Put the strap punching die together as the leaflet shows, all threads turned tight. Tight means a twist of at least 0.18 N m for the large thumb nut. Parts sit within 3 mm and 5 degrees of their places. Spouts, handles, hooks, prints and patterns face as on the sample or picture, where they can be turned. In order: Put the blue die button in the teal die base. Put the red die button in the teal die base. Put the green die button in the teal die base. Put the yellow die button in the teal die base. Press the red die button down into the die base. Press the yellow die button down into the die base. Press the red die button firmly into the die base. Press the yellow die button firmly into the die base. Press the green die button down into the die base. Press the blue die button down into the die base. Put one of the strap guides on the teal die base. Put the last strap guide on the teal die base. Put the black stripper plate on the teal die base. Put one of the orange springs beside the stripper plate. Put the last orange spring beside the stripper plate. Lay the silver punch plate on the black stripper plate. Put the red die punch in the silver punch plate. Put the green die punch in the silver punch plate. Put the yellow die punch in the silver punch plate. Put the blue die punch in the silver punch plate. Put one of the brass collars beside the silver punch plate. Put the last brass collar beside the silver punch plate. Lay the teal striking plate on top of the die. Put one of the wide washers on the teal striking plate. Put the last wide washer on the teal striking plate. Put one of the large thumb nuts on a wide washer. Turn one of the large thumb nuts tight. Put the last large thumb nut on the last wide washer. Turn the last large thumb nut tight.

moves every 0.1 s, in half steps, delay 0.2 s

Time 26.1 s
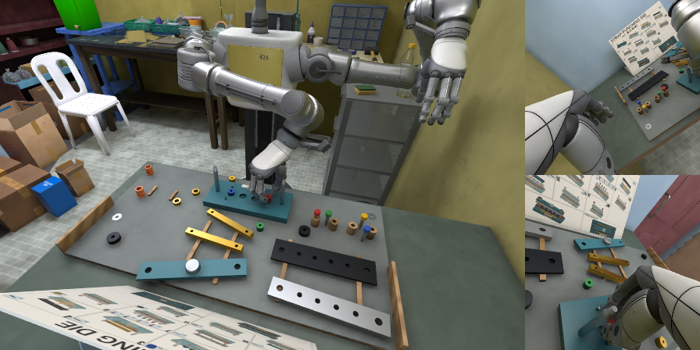C539 R506614372500600500413500450012t516535634i525564635m506562635r489547560e455551431 L598560394500600500526500596104t509510633i525388635m507387635r489387631e645567470

R498502504t500512496
R499502502t499512497
R499502502t499512497
R498502504t499512497
R498502504t499513497
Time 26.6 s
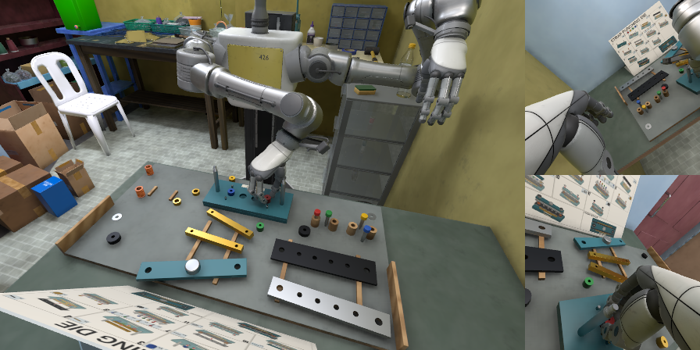C539 R506616373500600500413500450012t516535633i525564635m506562635r489547560e455551431 L598560394500600500526500596104t509510633i525388635m507387635r489387631e646567470

R499502502t499513496
Rt499513496
Rt499513496
Rt499512496
R498502504t499512496
